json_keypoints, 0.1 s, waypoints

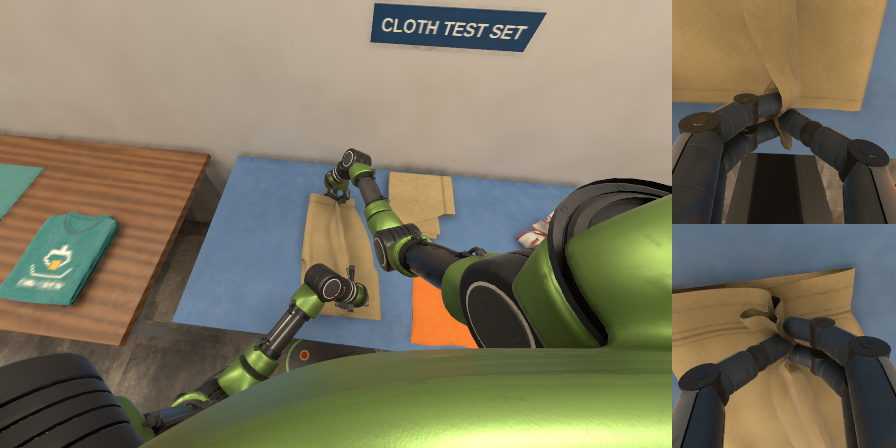R 643 -172 855, -2 -5 -100, -37 -93 5, 0, tips 0 -4 140, 12 8 144, -12 8 145. L 232 -105 886, -1 -4 -100, -37 -93 4, 0, tips 0 5 141, 12 -8 144, -12 -8 145. Base. Head -15 62. Camera 96 -17 1714, 45 -12 -88, -26 -97 0
{"right": {"points": [645.5, -166.7, 975.2, 647.0, -163.1, 854.8, 639.6, -181.7, 855.8], "thumb": [0.0, -3.7, 139.6], "index": [11.5, 8.1, 144.2], "middle": [-11.5, 8.3, 144.5]}, "left": {"points": [233.5, -100.3, 1006.3, 228.1, -114.2, 886.8, 235.5, -95.6, 886.0], "thumb": [0.0, 4.6, 140.6], "index": [11.5, -7.8, 144.4], "middle": [-11.5, -8.3, 144.7]}, "base": [0.0, 0.0, 0.000], "head": [-0.262, 1.081]}

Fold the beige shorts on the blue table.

{"right": {"points": [646.0, -166.0, 971.0, 646.3, -165.9, 850.6, 638.9, -184.4, 852.2], "thumb": [0.0, 12.9, 130.3], "index": [11.5, -10.0, 134.8], "middle": [-11.5, -9.9, 135.2]}, "left": {"points": [233.3, -102.0, 995.3, 226.6, -119.6, 876.3, 234.1, -101.1, 874.8], "thumb": [0.0, -13.6, 130.0], "index": [11.5, 9.9, 135.6], "middle": [-11.5, 10.4, 135.3]}, "base": [0.0, -0.1, 0.000], "head": [-0.255, 1.080]}
